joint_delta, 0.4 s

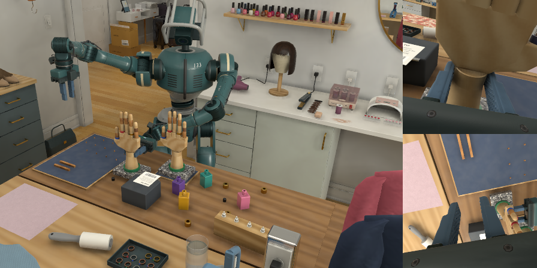R joints 130 51 -117 54 -73 108 118, 501 -480 371, 0 0 -100, -88 48 0, 29. L joints 70 -13 -114 74 -22 -66 -66, 510 -235 110, 87 -48 -5, -48 -88 0, 42. Torso joints 437. Base. Camera 2016 -13 960, -89 5 -45, 4 100 3

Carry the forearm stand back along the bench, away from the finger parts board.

R503503500507500500503500 L537524529577523472464490 B500500500
